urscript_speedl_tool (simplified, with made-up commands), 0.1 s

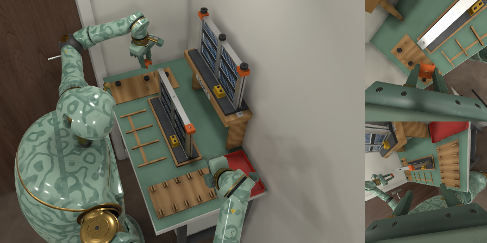R 89 934 542, -25 71 66, 26 70 -66, 69. L -150 1027 1121, 8 100 4, -55 8 -83, 32. Base. Camera 1259, 1 79 61, 100 -1 0

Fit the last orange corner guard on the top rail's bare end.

right: speedl(in_tool([0.000, 0.000, 0.000, 0.00, 0.00, 0.00]), a=5)
right: rq_move(95)
left: speedl(in_tool([0.057, -0.020, -0.031, 0.01, 0.06, 0.77]), a=5)
left: rq_move(193)
set_base([0.000, 0.000, 0.00])
